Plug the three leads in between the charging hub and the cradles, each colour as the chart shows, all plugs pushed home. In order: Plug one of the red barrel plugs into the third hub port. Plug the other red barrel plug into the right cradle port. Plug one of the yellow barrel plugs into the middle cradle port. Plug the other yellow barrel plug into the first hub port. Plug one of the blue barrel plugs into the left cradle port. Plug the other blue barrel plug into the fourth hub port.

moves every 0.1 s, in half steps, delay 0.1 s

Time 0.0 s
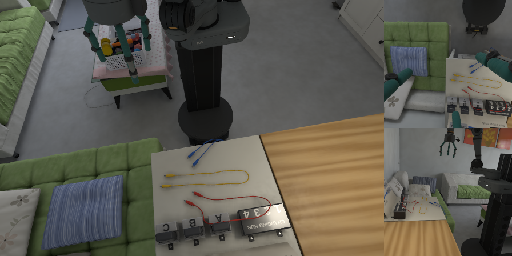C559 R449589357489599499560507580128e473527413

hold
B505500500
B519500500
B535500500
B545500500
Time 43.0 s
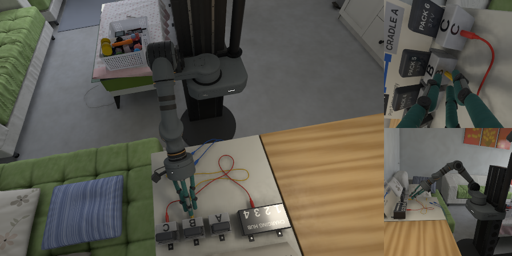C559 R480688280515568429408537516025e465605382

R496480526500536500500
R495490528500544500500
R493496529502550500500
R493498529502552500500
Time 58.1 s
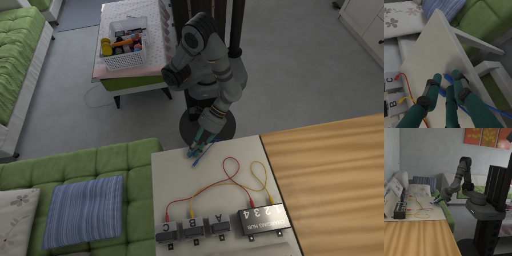C559 R480696338447569451466536587025e495595392

R500510498502500498490
R501506494502500498481
hold
hold
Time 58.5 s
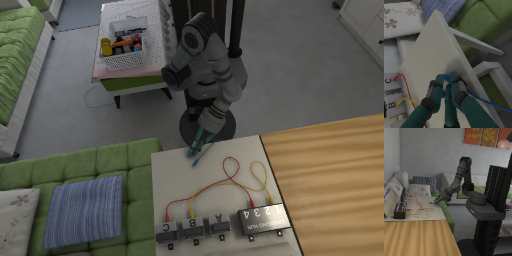C559 R480697338447569451467536587015e495595392

hold
hold
hold
hold
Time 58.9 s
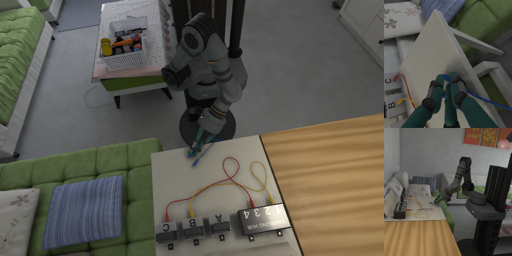C559 R480697338447569452467536587014e495596392

hold
hold
R501494496500496500500
R501484496500494500500
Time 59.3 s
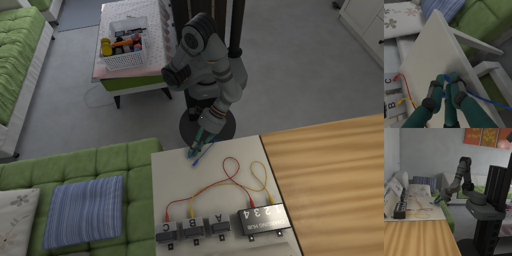C559 R480697338447569451467536587014e495596392

R501468496500490500500
R506456491498486500500
R515460470498478500500
R523470449500470502500
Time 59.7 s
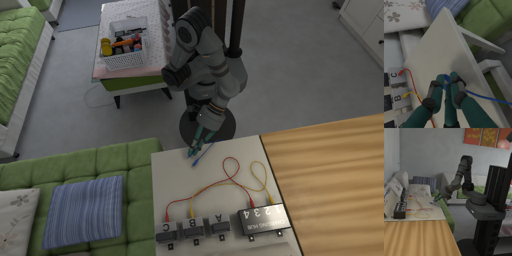C559 R481691336452570447460536584014e490592396

R533482428500462502500
R539490415498458500500
R542494410498454500500
R542494410498454500500
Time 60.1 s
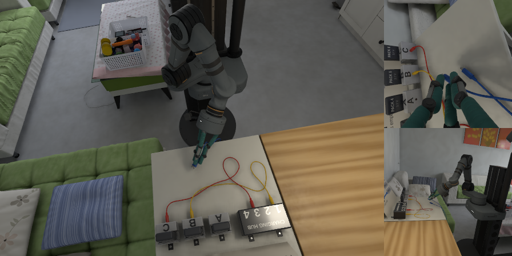C559 R487687322466570437440536571014e485591396

R542492410500454500500
R542494412500454500500
R536502421498456500500
R530512432498460500500
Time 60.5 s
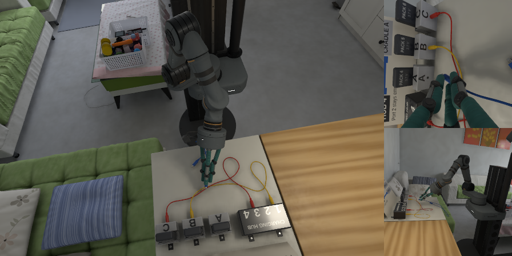C559 R497685302489570430419535547014e482592389

R523522447498466498500
R515528460498474498500
R508526475498480498500
R506518487500486500500
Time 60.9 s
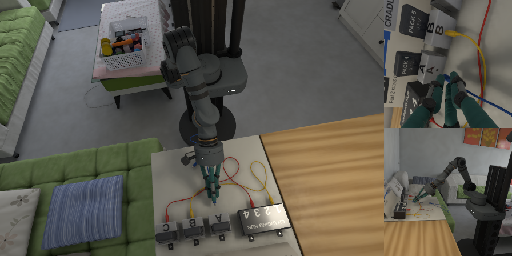C559 R502690290507570429410535526014e479599382

R505508495
hold
R500502500
hold
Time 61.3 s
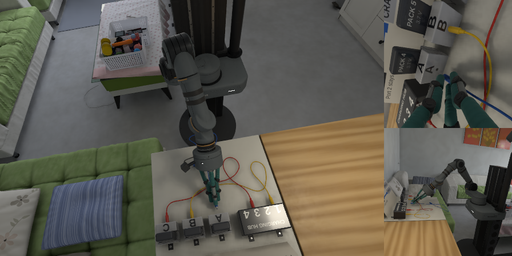C559 R503692288511570429409535520014e478602381

hold
R501500492500506498500
R500500488500512500500
R500500486500510502500
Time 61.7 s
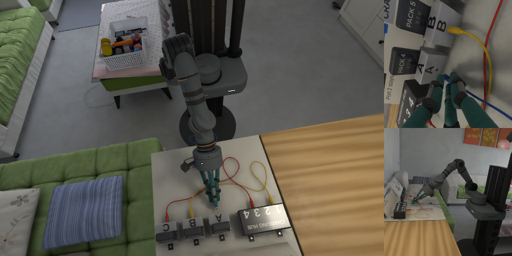C559 R502692287511569429409536521014e479602381

R502500488
R502498490
R502500490
R502500488
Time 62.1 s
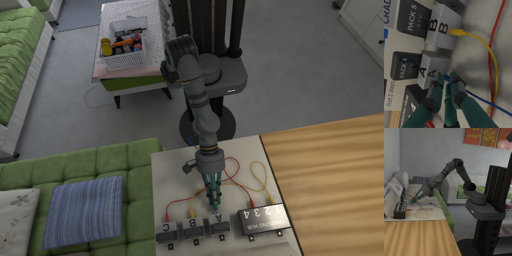C559 R503692285507570429410535525014e481601378

R502500488
R502498488
R500498486
R501498482
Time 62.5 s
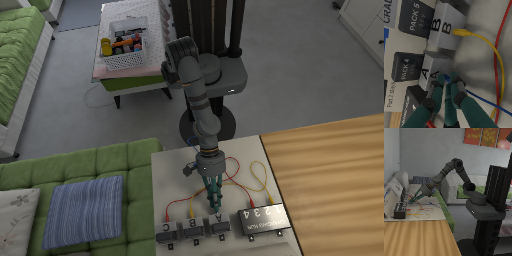C559 R503692283507570429410535525014e481601376

R501498480
R502498478
R502498474
hold
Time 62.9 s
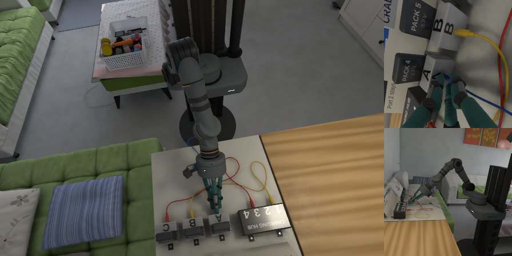C559 R504692281507570429410535525014e482601374

hold
hold
R498498487
R499500494
R498500500496502499500
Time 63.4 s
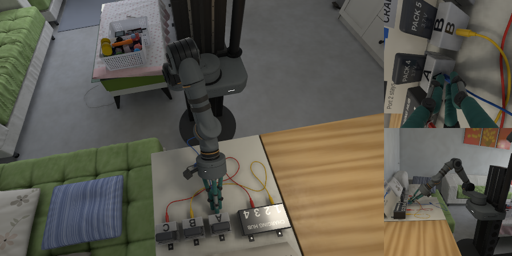C559 R504692281507571430410535525014e482601373

R498500502
hold
R498498502
hold
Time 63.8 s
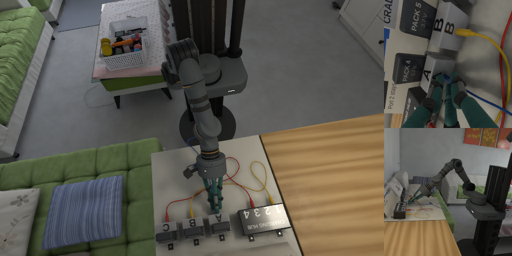C559 R504692281507570429410536525014e482602375

hold
R498498502500500500511
hold
hold
R498500502
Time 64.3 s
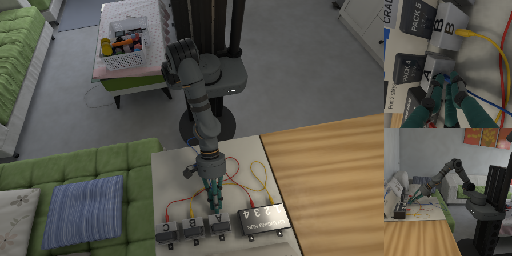C559 R503692281508570429410536525018e481602375

hold
hold
R500496502500502500500
R499490506
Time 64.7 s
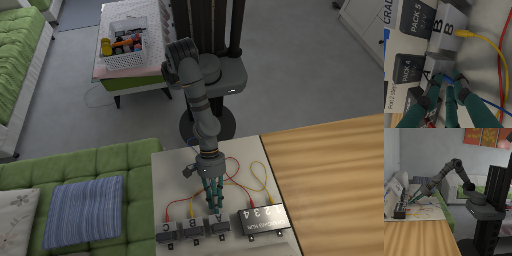C559 R503692282507570429410536525025e481602375

R500480514500506500500
R500470522500510500500
R498468536500518500500
R495474552500528500500
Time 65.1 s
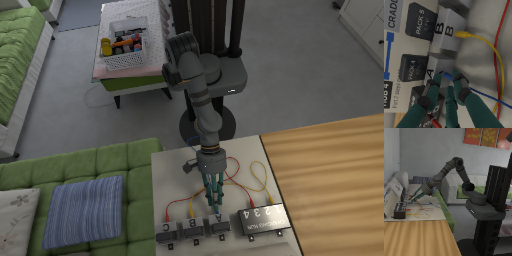C559 R503688284504569428411536529025e482597378

R494482568500540500500
R494490580500550500500
R493496586502554500500
R491496590502556500500e544498516
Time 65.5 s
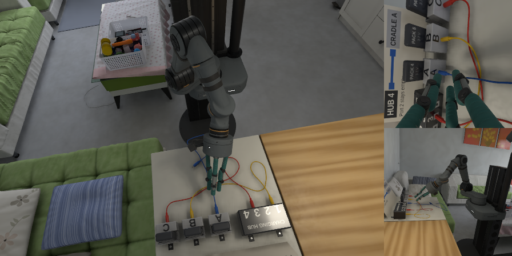C559 R502683298485569429423537552025e488591385

R491498590502556500500
R491500590502556500500
R491504586502550500500
R492510580502542500500
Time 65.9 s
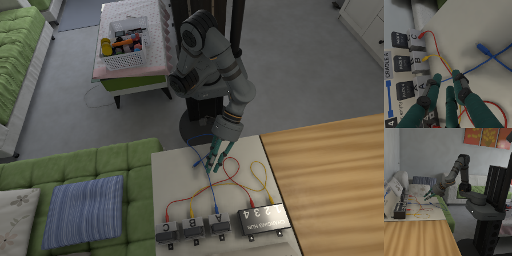C559 R499682317459569440450537578025e496591388

R493512564502532500500
R495510544502522500500
R498508526502514500500
hold
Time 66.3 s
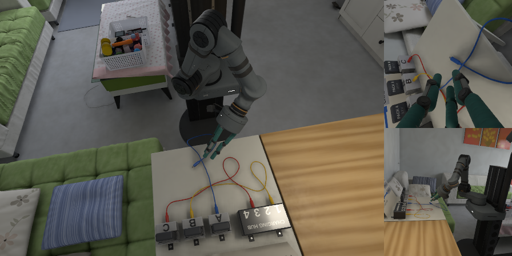C559 R498684331446569452469537588025e502591388

hold
hold
R492504497
R483512493
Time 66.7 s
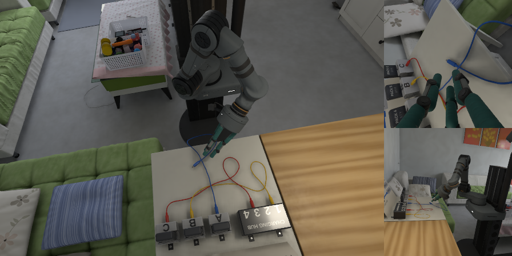C559 R498684332445570454472536589025e503591388

R470520487
R460526483
R458530483
R464530486
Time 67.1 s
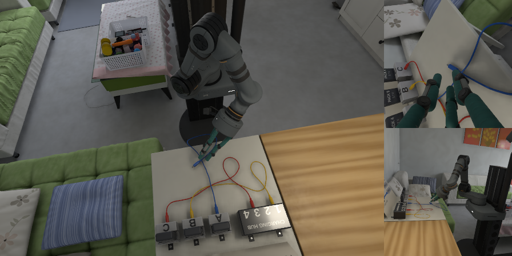C559 R492688330445570454472536589025e502592386

R477528490
R489526496
R498520500
R500514500
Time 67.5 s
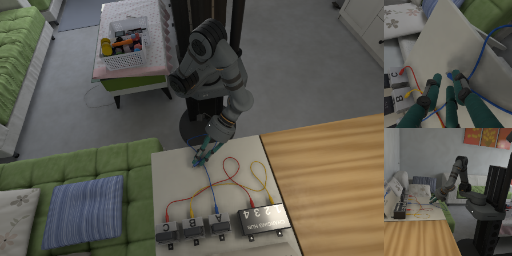C559 R487694327445570454472536589025e502595383

R500510500
R500510500
hold
R500508498502500500500
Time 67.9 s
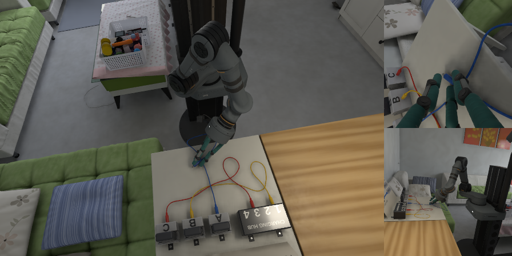C559 R486696327445569454472537589025e503596382

hold
hold
R500508500500500500490
R500510500500500500490
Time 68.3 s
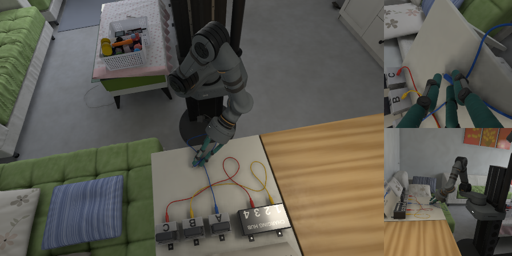C559 R486696327444569454472536589025e503596381

R500510500502500498490
R501508496502498498482
hold
hold
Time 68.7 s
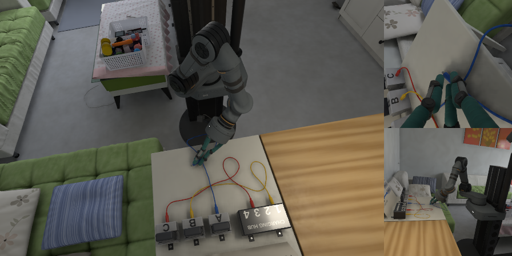C559 R486697328444569454472536589015e504596381

hold
R494502489
R485498481
R474488475
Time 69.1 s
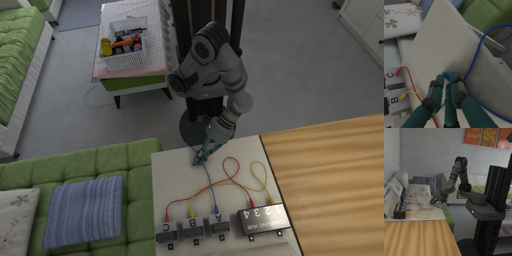C559 R486697327444569454471536589014e503596381

R472474475498496500500
R481462479498490500500
R497456481498484500500
R524460476500474502500
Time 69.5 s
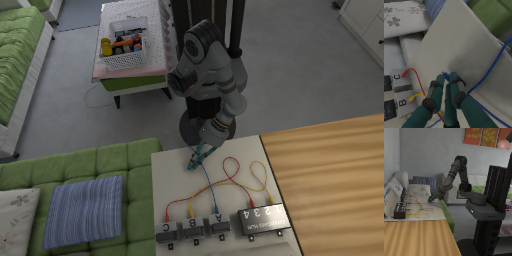C559 R481692322447570452468536588014e496594383

R550470468500466502500
R572482458500460502500
R584490449500454500500
R588494448500452500500
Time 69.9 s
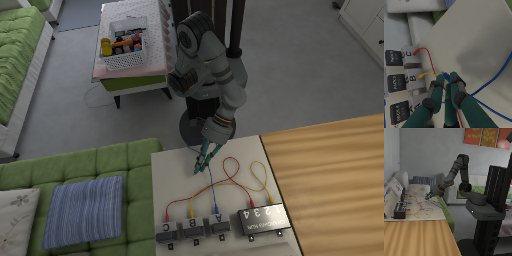C559 R490686315459569441448535578014e493591387

R588494448498452498500
R588492448498454498500
R584494449500454500500
R577504452500456500500
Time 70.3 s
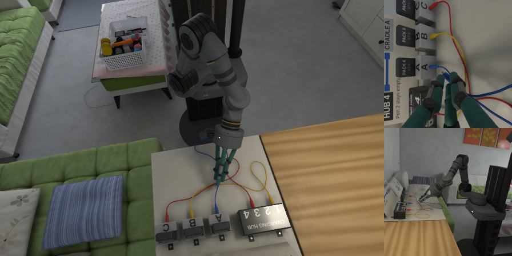C559 R509684304481570431425536556014e494591385

R564516458498460498500
R545526465498464498500
R531534475500470498500
R519530483500480498500
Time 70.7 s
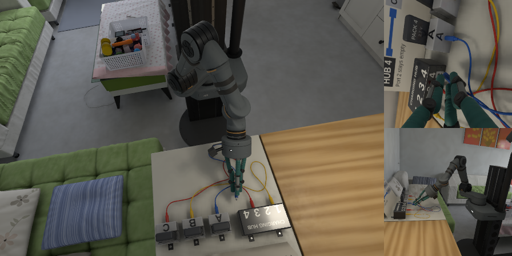C559 R523687294502569428412535531014e495595380

R510522490500486498500
hold
R500504500
hold
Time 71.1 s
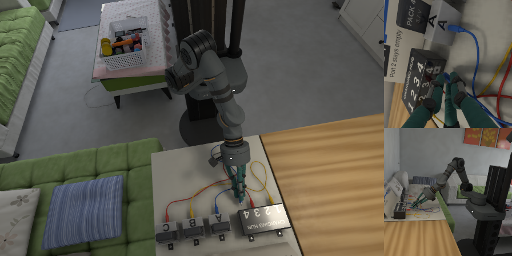C559 R526692292511570429409536521014e494598377

hold
R499500494498492500500
R500502488498484500500
R500502488498488500500
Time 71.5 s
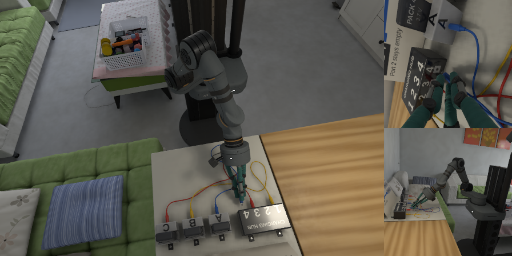C559 R526692291512569429409536519014e493599377

R502500490
R504498490
R501500492
R500500490
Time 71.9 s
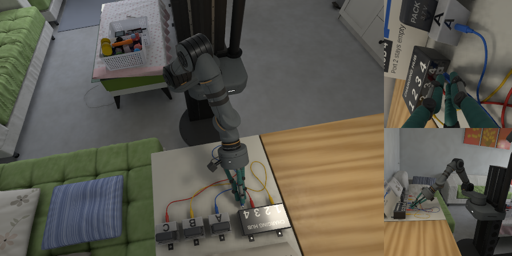C559 R527692289516569429408536514014e491601376

R502500488
R502500488
R502500486
R503498484
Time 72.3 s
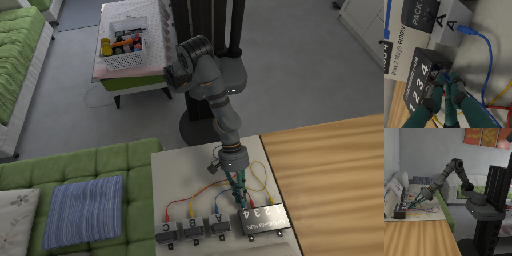C559 R527692287516569429408536514014e492601375

R503498480
R504498478498500500500
R504498476
R504496476
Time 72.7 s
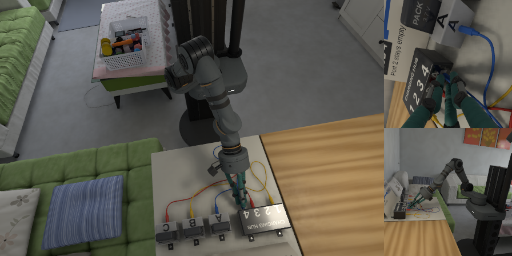C559 R527692286516570430408536514014e492601373

hold
hold
R502498488
R501500494
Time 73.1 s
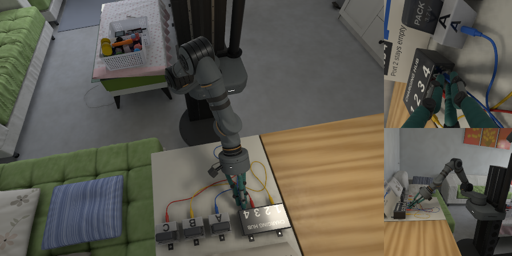C559 R527692285516570431408536514014e493601372

R500500498
R500500502
hold
hold
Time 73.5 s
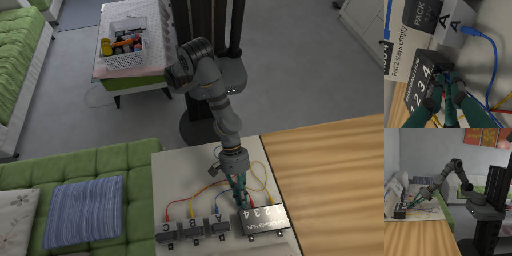C559 R527692285516569429408536514014e492601373

hold
R500500502500500500517
hold
hold
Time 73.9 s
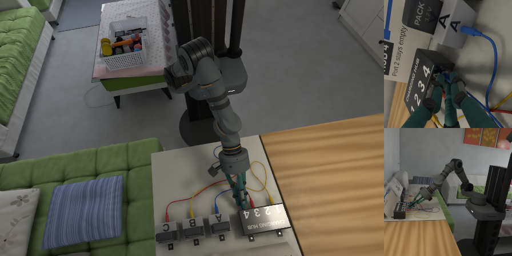C559 R527692285516569429408536514015e492601374

hold
hold
hold
R500496502
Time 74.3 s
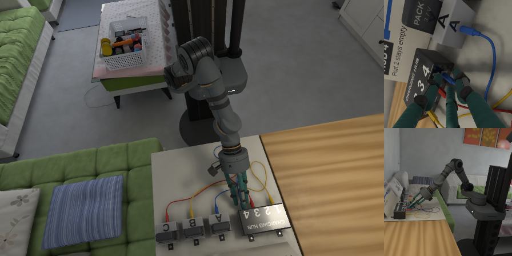C559 R527692285516569429408536514030e492601374

R499492504
R498482510
R495472517
R494462523498500500500
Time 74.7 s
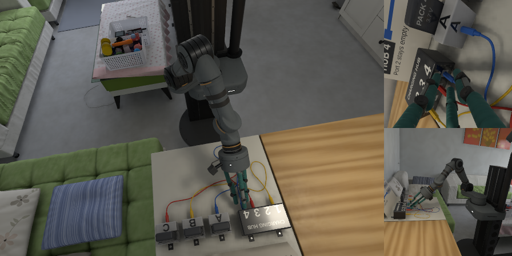C559 R527690287517569429408536514031e492600375

R495450528496500499500
R496440534494500499500
R496430538490500498500
R496428538488500500500
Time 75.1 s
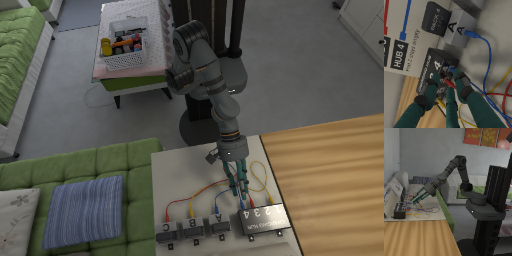C559 R526680293517566427408538513031e488593384

R496430536488500500500
R497444530490500498500
R497460520494500499500
R498478510496500499500
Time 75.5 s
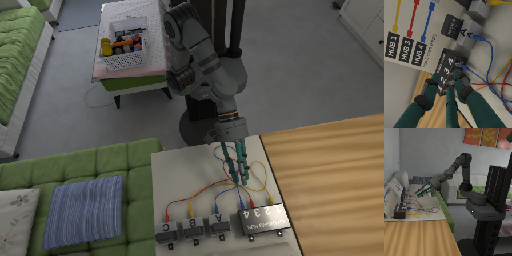C559 R525665301518559422409539509031e481587396

R501492504
hold
hold
hold
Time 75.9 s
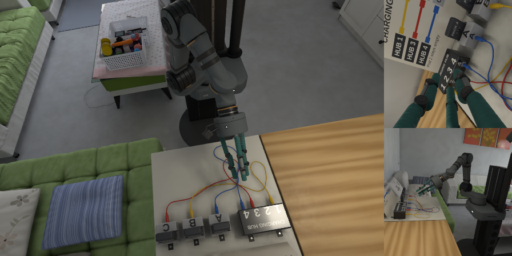C559 R524662302518558420409540508031e480587398

hold
hold
hold
hold
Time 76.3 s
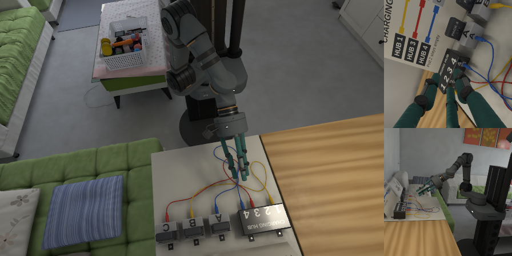C559 R524662302518558421409540508031e480587398

hold
hold
hold
hold
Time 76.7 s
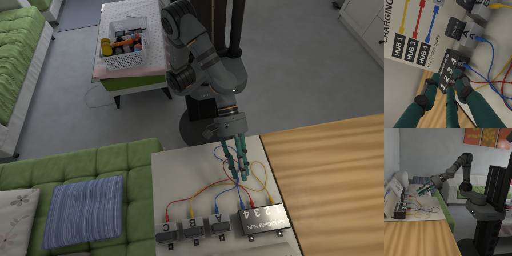C559 R524662302518558421409540508031e480587398

done
